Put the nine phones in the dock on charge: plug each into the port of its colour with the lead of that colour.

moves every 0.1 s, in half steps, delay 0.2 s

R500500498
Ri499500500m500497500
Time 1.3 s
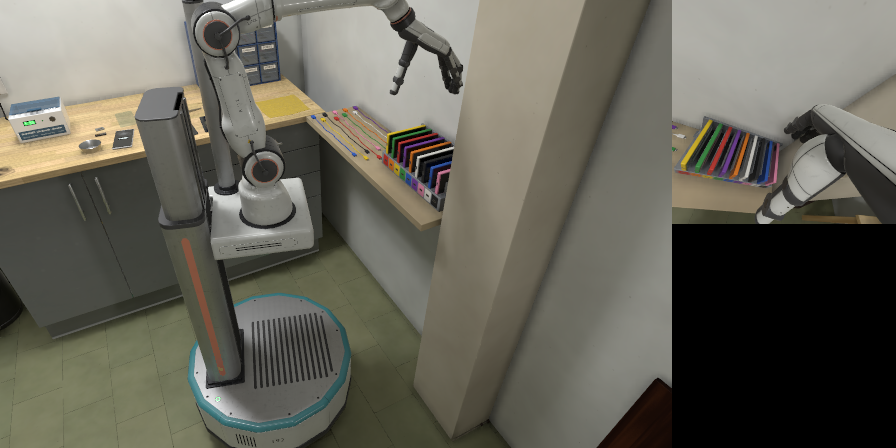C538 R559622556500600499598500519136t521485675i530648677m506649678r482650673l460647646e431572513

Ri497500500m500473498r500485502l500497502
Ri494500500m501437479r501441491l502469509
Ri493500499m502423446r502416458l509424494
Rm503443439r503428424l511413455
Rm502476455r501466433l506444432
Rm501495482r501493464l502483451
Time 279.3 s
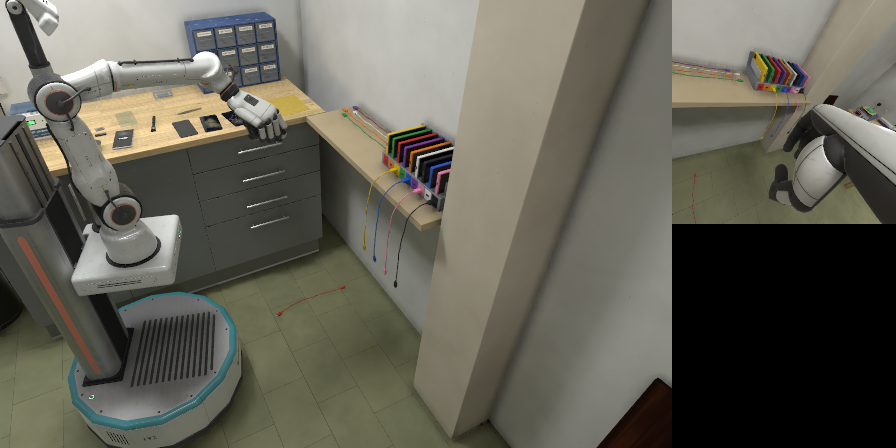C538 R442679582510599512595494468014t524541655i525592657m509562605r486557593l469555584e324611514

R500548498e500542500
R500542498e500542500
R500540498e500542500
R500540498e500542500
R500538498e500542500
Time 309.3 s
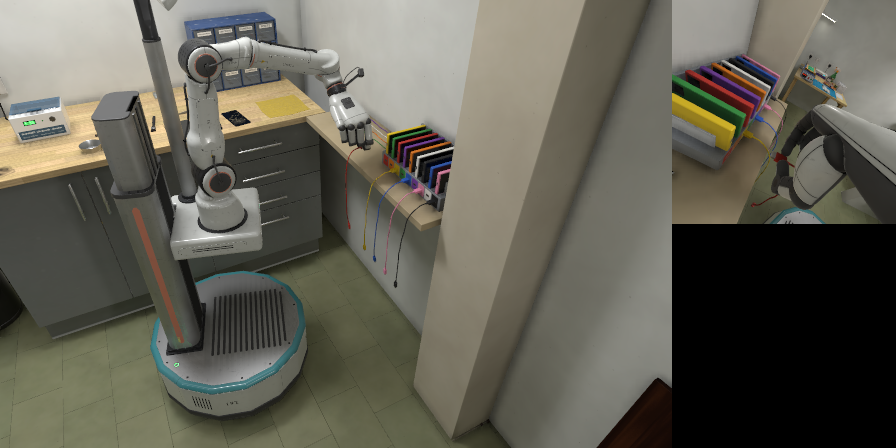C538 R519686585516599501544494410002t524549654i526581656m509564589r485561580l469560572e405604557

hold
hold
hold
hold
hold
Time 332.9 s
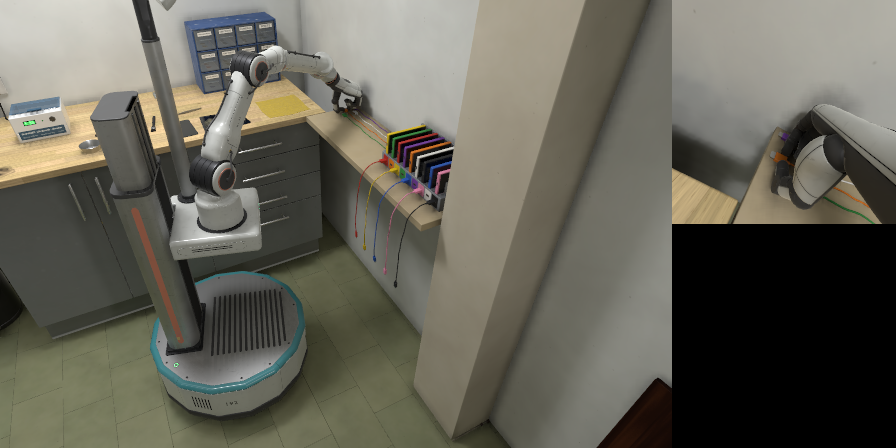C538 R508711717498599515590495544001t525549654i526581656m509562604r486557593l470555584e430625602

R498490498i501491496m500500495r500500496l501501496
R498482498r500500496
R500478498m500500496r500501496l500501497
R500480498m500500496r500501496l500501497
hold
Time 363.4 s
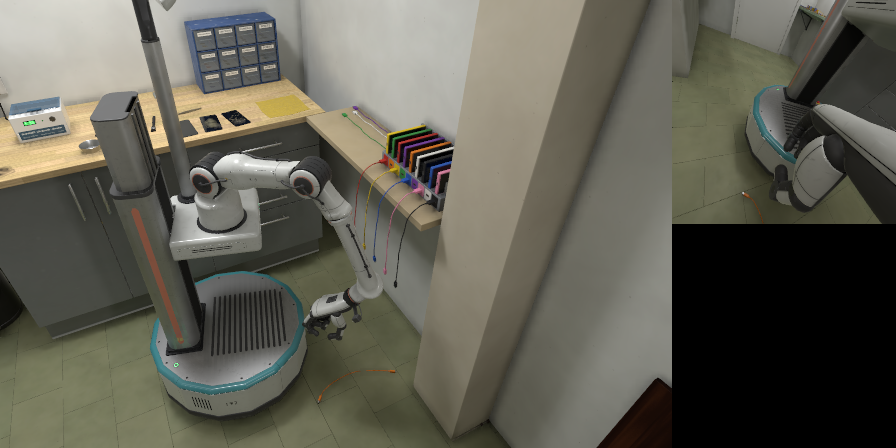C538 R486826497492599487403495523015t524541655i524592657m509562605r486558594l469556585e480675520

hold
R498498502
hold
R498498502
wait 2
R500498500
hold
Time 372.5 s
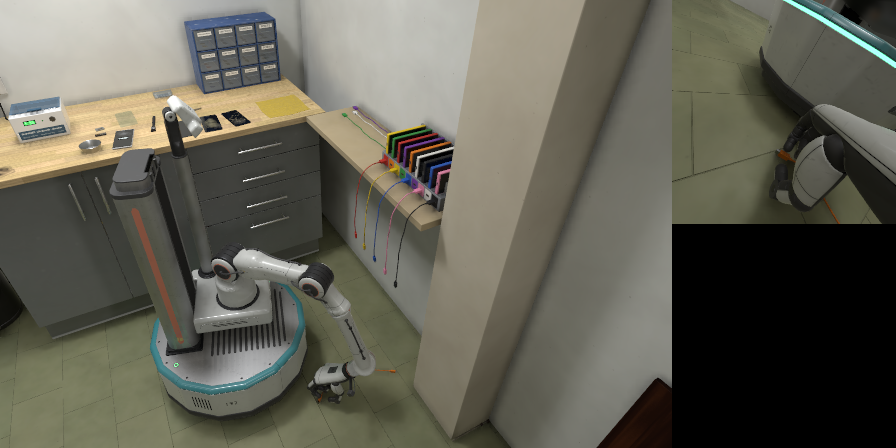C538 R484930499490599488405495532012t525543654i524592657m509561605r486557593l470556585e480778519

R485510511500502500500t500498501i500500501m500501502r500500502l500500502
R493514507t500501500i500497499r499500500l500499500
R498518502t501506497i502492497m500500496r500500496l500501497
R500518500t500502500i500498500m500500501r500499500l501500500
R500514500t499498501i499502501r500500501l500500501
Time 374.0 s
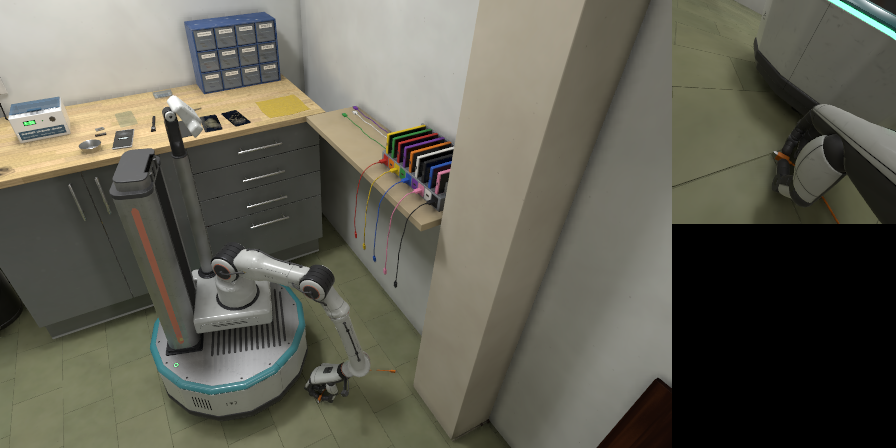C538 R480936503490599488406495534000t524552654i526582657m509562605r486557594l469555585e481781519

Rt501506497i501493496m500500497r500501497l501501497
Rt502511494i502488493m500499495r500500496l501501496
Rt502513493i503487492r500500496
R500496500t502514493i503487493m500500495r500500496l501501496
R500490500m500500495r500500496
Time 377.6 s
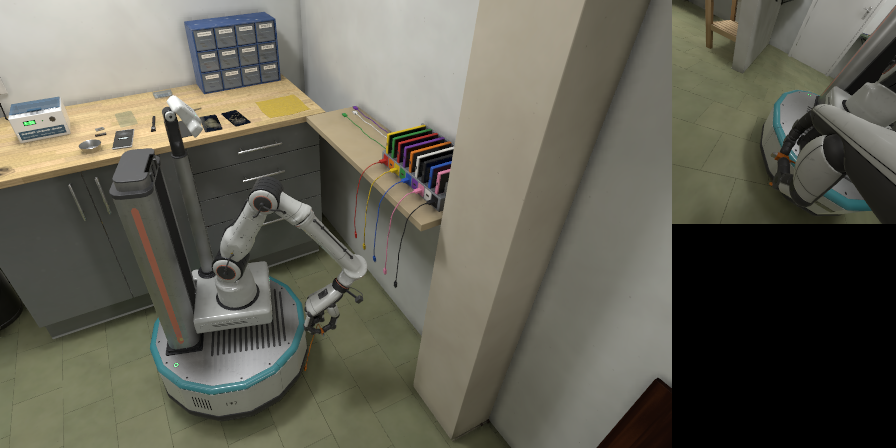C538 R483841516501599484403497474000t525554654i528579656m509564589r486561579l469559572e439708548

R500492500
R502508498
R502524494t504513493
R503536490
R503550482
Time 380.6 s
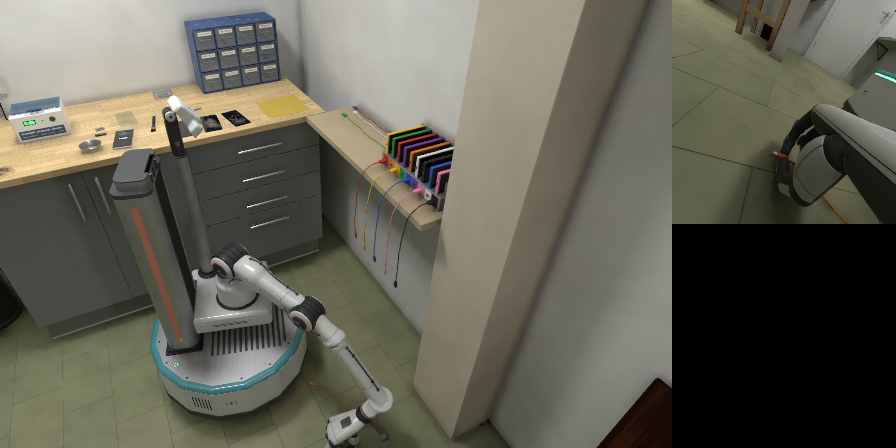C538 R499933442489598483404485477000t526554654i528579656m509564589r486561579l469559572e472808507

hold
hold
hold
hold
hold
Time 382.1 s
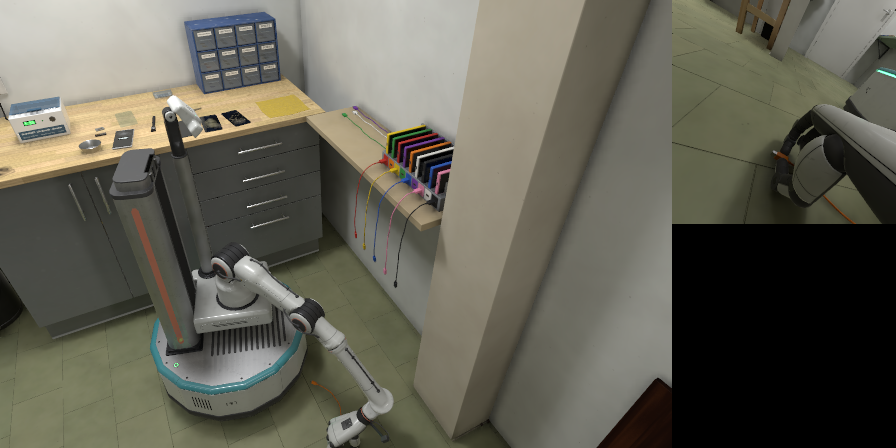C538 R501935442489598482404485477000t527552654i528580657m509564589r486561579l469559572e471811507

R514494503i498510500m500499508r500497509l500499505
R516496503t498493500i497507500m500499508r500498506l502496506
R514498503m500500509r500496506l501497507
R510494503m500499508r500497505l500500504
R504490500m500499506l500501504
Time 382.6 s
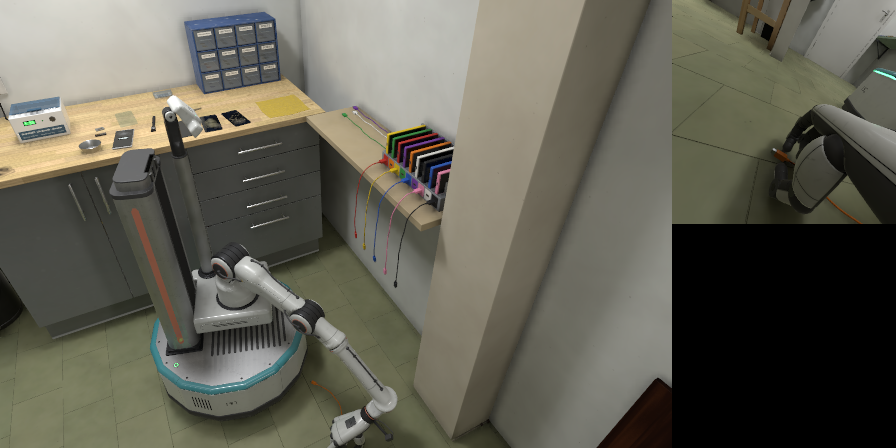C538 R504934443489598482404485477013t525542654i526591657m509563596r486558586l469558577e471815509

R504482498500500496500m500500503r500500503l501500502
R506476496502500494500r500501502l501499503
R510472495503500492500r500501502
R512474495503500490500r500501502
R512478495501500490500
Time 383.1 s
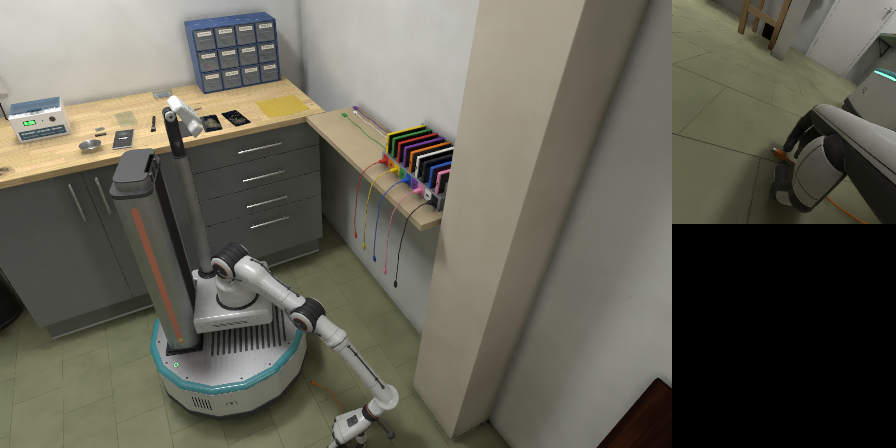C538 R506931443492598482404488477014t524541654i525591657m509562605r486556592l469556583e472810508

R508486495501500492500
R502492498
hold
hold
hold
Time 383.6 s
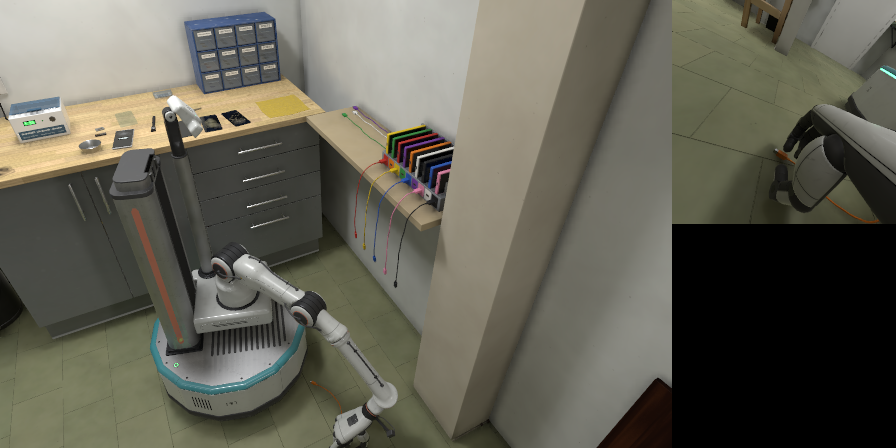C538 R509927442499599484403495476014t524541654i525591657m509562605r486557593l469556585e473800506

hold
hold
hold
R496504500500502500500
R490510499500504500500
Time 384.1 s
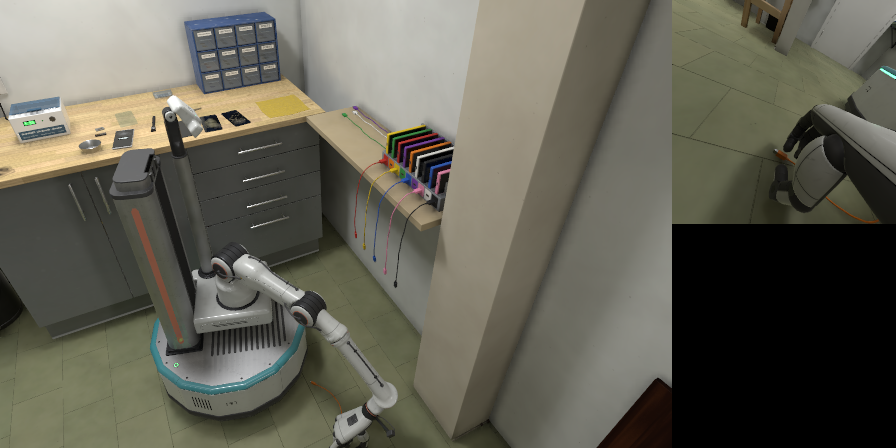C538 R509927442499599484403495476014t524541654i525591657m509562605r486557593l469556585e473800506

R484518497500506500500
R482522495500508500500
R484520495500508500500
R488512497
R494504498500502500500
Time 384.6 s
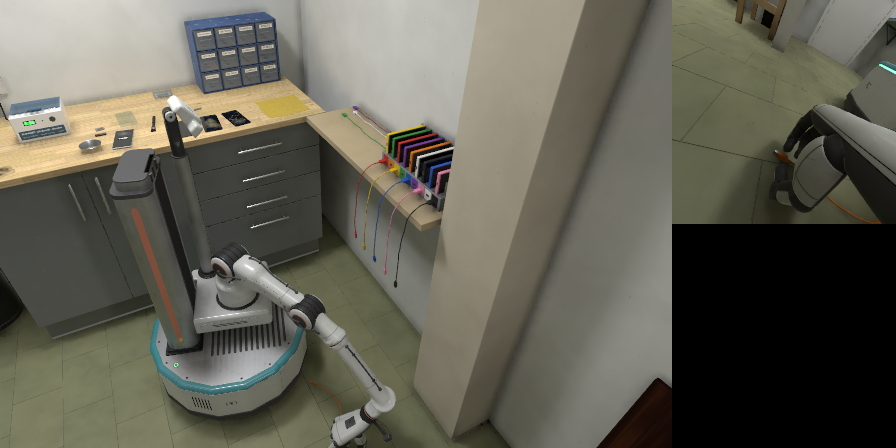C538 R506930441498599484402495481014t524541654i525591657m509562605r486557593l469556585e472804505

hold
hold
hold
R498500500
R496504502
R494506502
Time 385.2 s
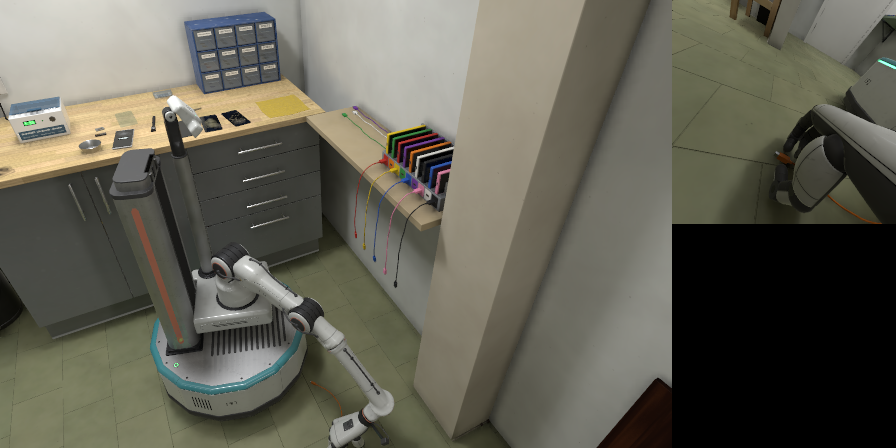C538 R504932441497599485402494483014t524541654i525591657m509562605r486557593l469556585e471807505

R494506502
R494506500
R494506500
R494506500
R494506500
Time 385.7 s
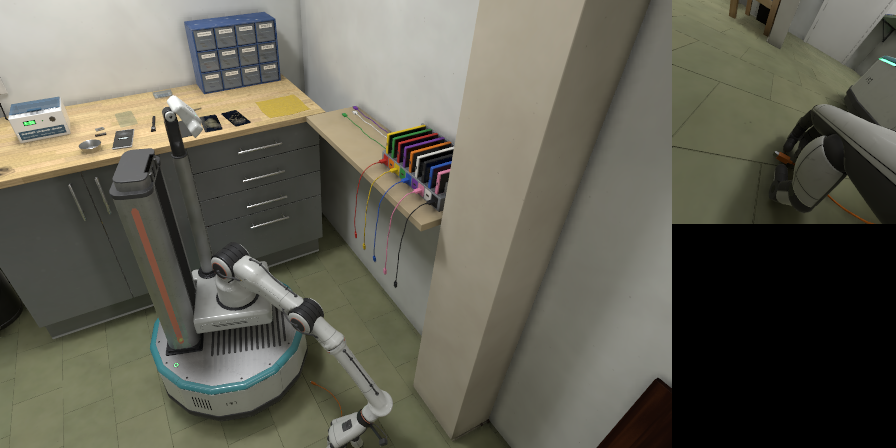C538 R503934441497599485402494483014t524541654i525591657m509562605r486557593l469556585e471808505

R492508501
R494506502
R500498500
hold
R500498500t500501501
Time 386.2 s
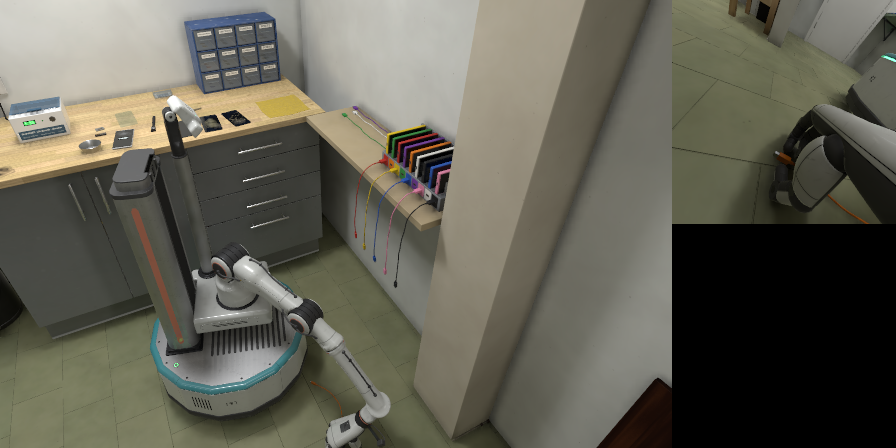C538 R502936441497599484402495483014t525541654i525591657m509562605r486557593l469556585e470808505

hold
hold
hold
R500494500
R502488500
R506484500
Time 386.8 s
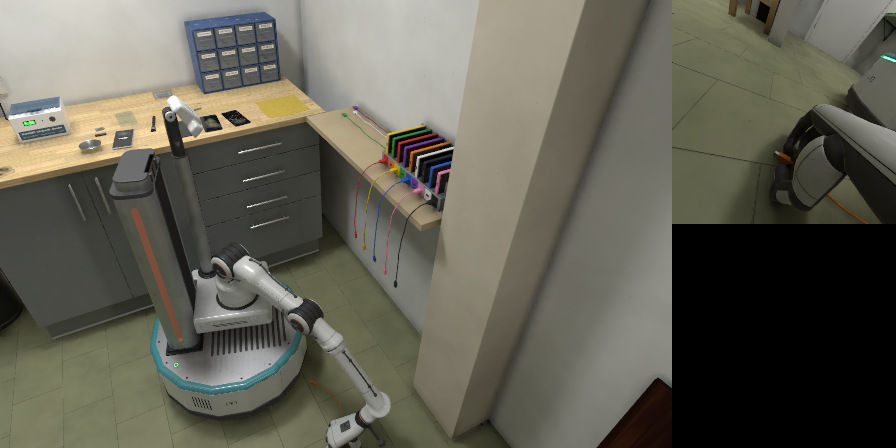C538 R502936441497599485402495483013t525542655i525591657m509562605r486557593l469556585e470808505

R508486501
R510490503
R514494503
R514498503
R514500501
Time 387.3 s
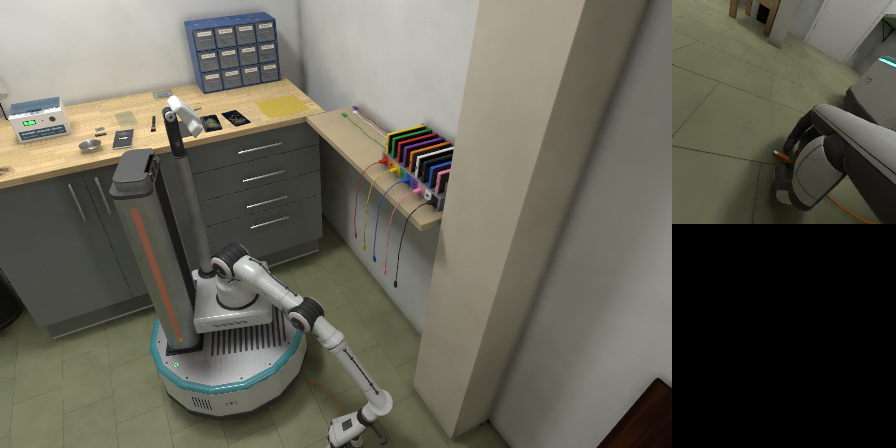C538 R504933442497599485402494483013t525542655i525591657m509562605r486557593l469556585e471806505

R514500501
R512500503500500498500
R510500503
R510500501
hold
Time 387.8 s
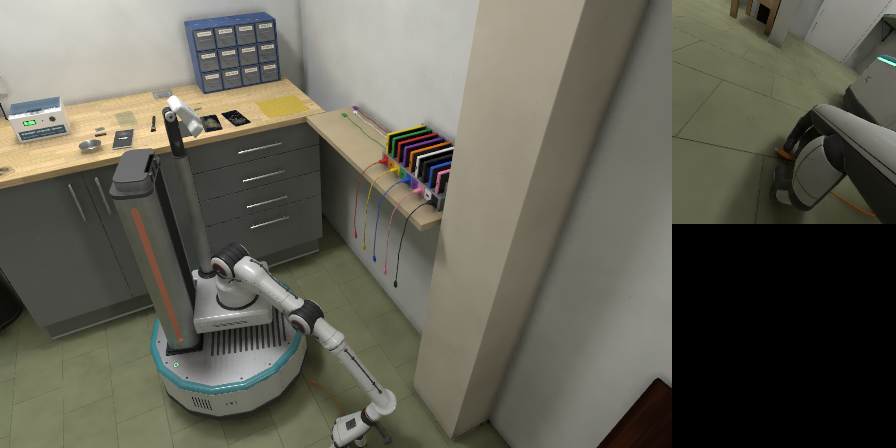C538 R507934442497599485402495483013t525542655i525591657m509562605r486557593l469556585e471812507

hold
hold
hold
hold
hold
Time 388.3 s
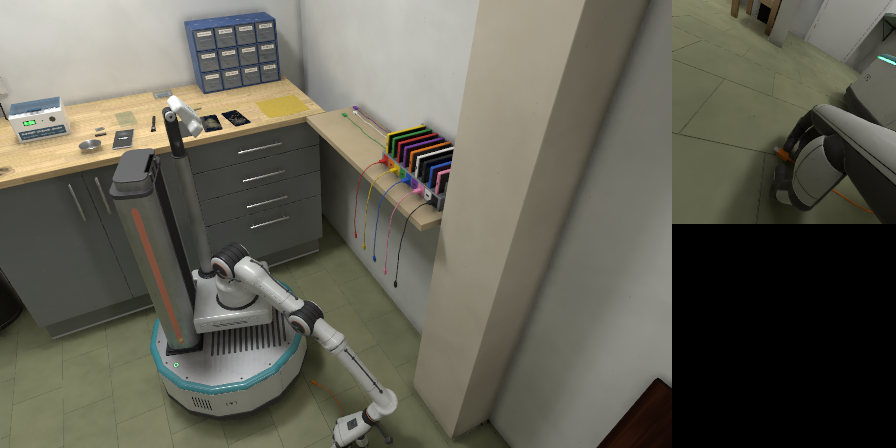C538 R508934442498599485402495483013t525542655i525591657m509562605r486557593l469556585e470814507

R502496500
R502496498
hold
hold
hold
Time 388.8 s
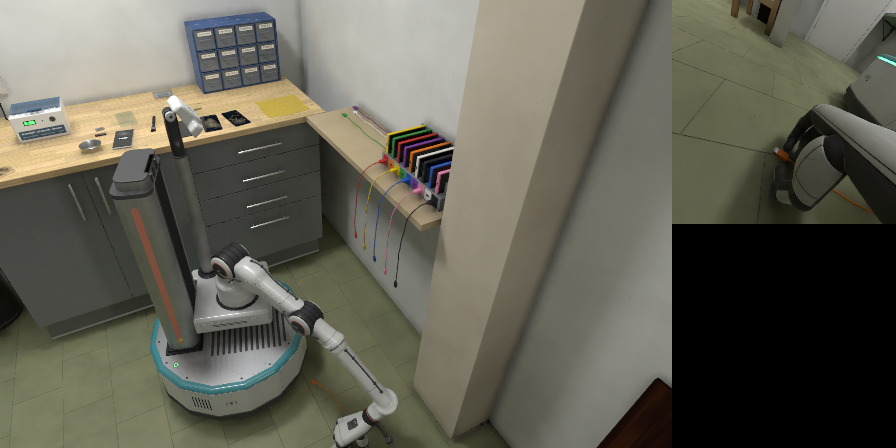C538 R508934442498599485402495483013t525542655i525591657m509562605r486557593l469556585e470814507

hold
hold
hold
hold
hold
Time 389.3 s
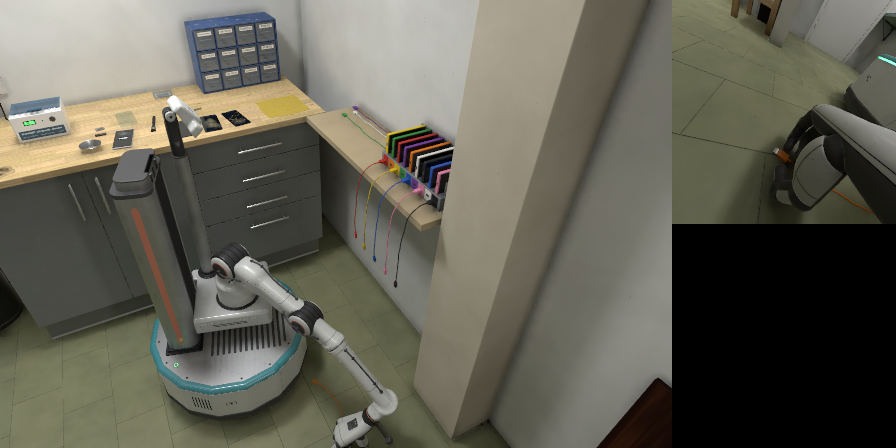C538 R508934442498599485402495483013t525542655i525591657m509562605r486557593l469556585e470814507

hold
hold
hold
hold
hold
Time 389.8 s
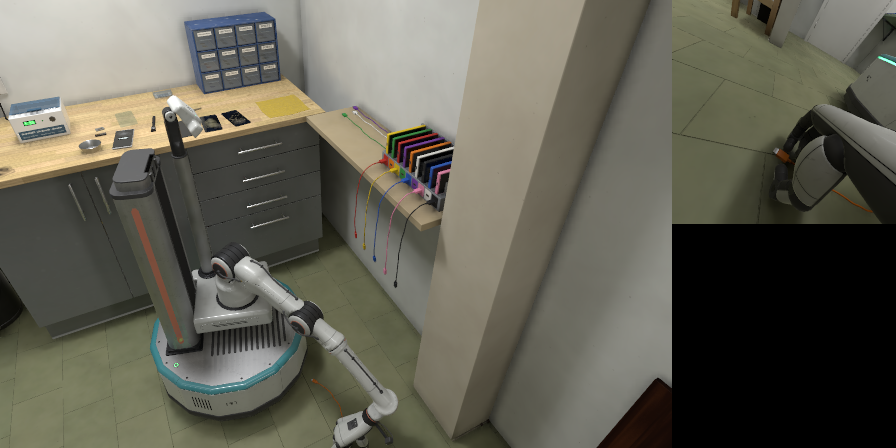C538 R508934442498599485402495483013t525542655i525591657m509562605r486557593l469556585e470814507

hold
hold
hold
hold
R496498502500506500500t500502500i500497500
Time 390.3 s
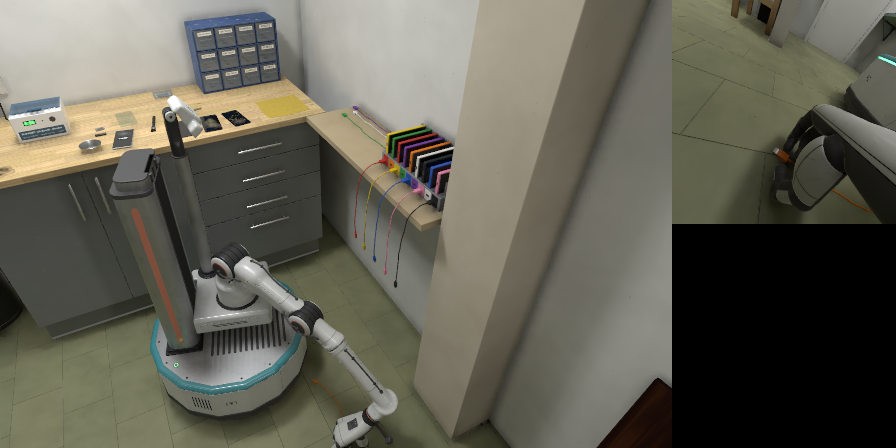C538 R508934442498599485402495483013t525542655i525591657m509562605r486557593l469556585e470814507

R494496502500512500500t500502499i500497499
R490496503500516500500t500502500i500498500
R488498503500518500500t500502499i500498499
R490502503500516500500t500505498i501495498m500500496r500501497l501500497e471570510
R490504503500510500500t500500499i500499500m499500500r500501500l501500500e463586519
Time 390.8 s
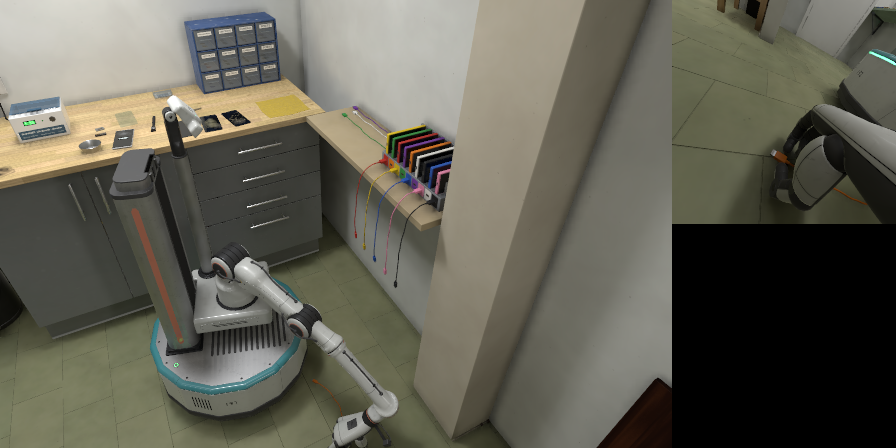C538 R507934442496599485400495492010t525544655i525589656m509562605r486557593l469556585e469818507

R492504503500504500500t500503499i500496499m500500499r500501498l501500498e479548512
Rt500498501i500502501m500500503r500500502l500499502e500500500
Ri500502501
hold
hold
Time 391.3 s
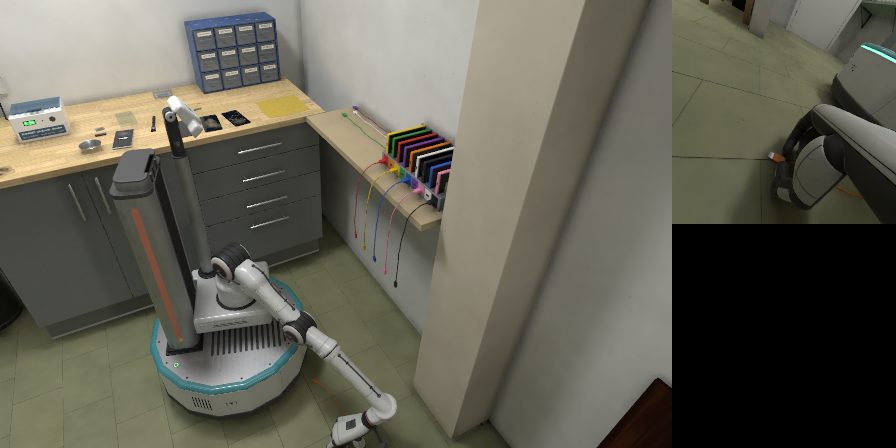C538 R505935443495599485400495499006t525547654i525587656m509562604r486557593l470555584e464830509

Re496510504
R500496502 B500499500
R498498506 B500497500
R498500506 B500496500
R498500504 B500497500
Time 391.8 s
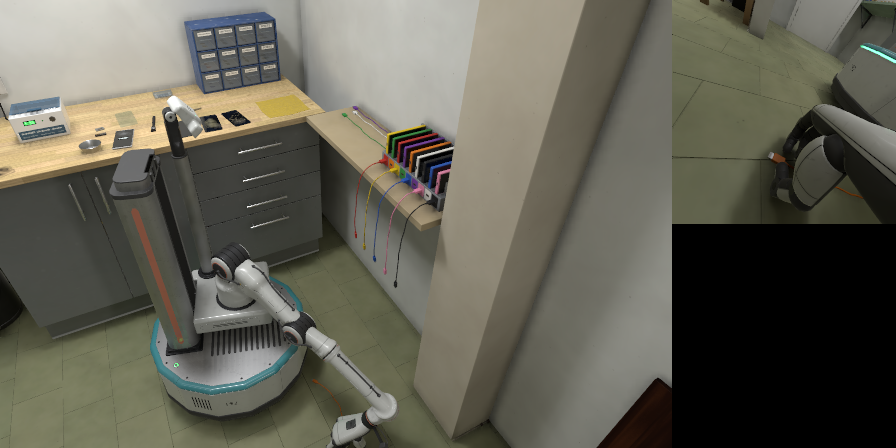C538 R505934443495599485400495499009t525545654i525589657m509562605r486557594l470555585e463831510

R500498504 B500498500
R500498504
hold
hold
R502496500
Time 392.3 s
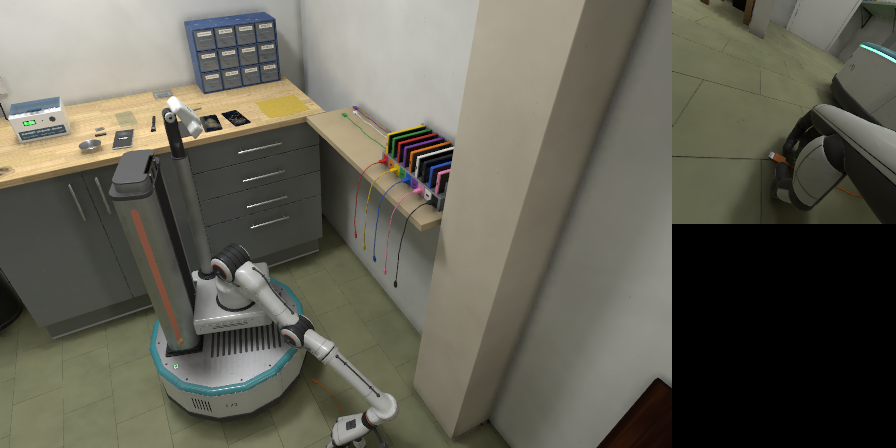C538 R505935443495599485400495499009t525545654i525589657m509562605r486557594l470555585e461836510

hold
hold
R500500500
R500502500
R500502500
R500500500
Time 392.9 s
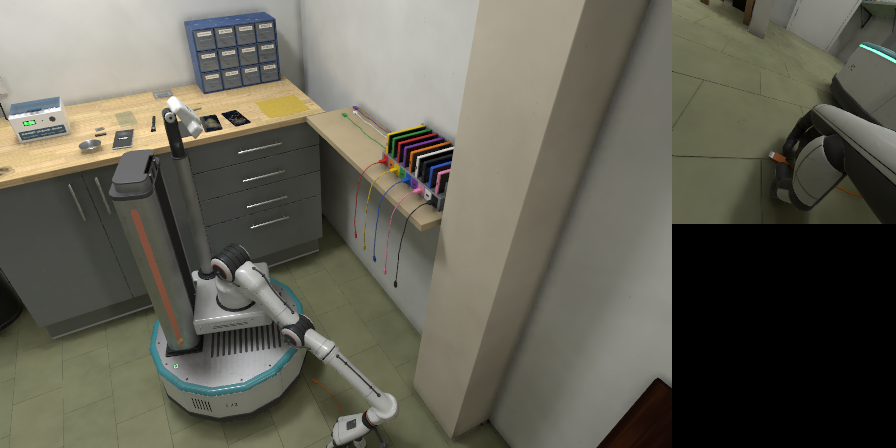C538 R506935443495599485400495499009t525545654i525589657m509562605r486557594l470555585e462834510

R500500500
hold
R500498500500498500500
Rt500503501i500497500
Rt500505501i500495500
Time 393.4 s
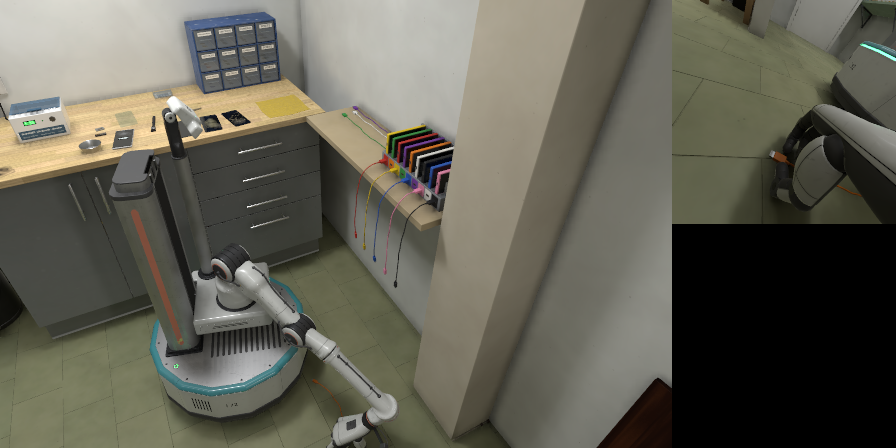C538 R506936443495599485400495499009t525545654i525589657m509562605r486557594l470555585e463833509

Ri500495500
R500498500t500504500i501495500
Ri501495500
Rt500498499i500499499
Rt500502498i500497498m500500498r500500498l500501498
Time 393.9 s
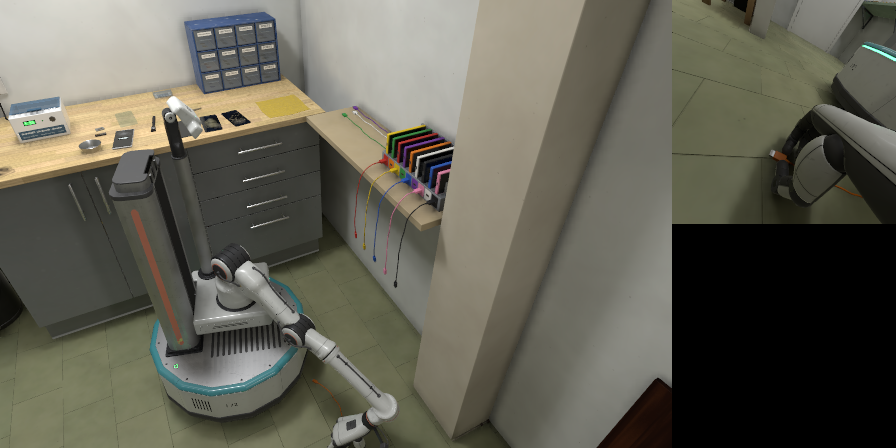C538 R506936443495599485400495498002t525550655i525584657m509562605r486557594l470555585e462834510

Rt501506496i501494496m500499495r500500496l501501496
Rt501509496i501492496r500500496
R500494500m500500495r500500496l501501496
R502490500t501509497i501492497m500500495r500500496l501501496
R502490500r500500496
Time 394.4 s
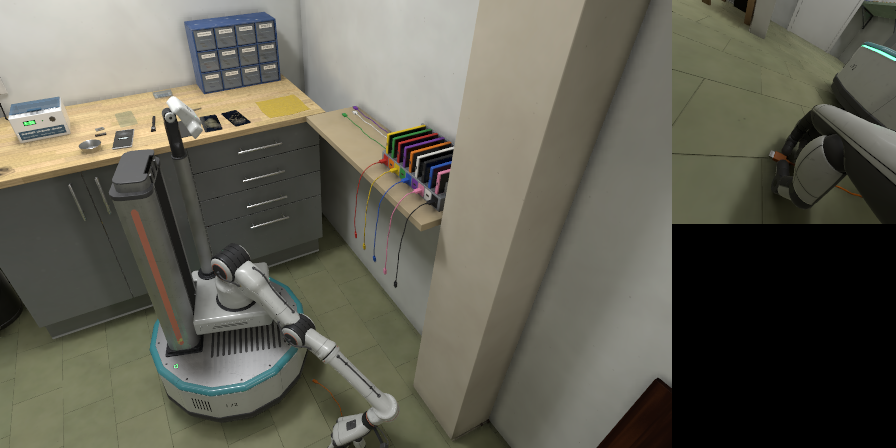C538 R506936443495599485400495498000t525550654i526582656m509561601r486557590l470556581e462834510

Rt501509496m500500496r500501496l500501497
R498496500i502491496m500500496r499501496l500501497
hold
Rm500500496r499501496l500501497
R500498500
